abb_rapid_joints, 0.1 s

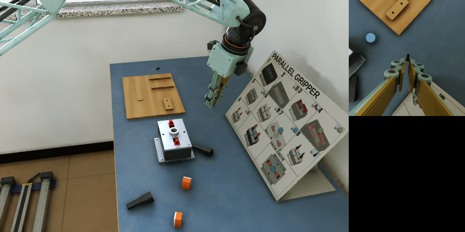R joints -16 58 60 15 68 -114, 950 355 91, -15 21 -97, 83 56 -1, 8. Torso joints 22. Camera 628 -513 710, 16 78 -60, 98 -20 1
MoveAbsJ [-16.3,58.0,59.7,15.3,68.2,-113.9], vmax, fine, tool0;
g_MoveTo 8.4;
Set_torso [22.3];

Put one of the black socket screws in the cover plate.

MoveAbsJ [-13.3,58.0,60.0,22.3,72.1,-98.2], vmax, fine, tool0;
g_MoveTo 4.2;
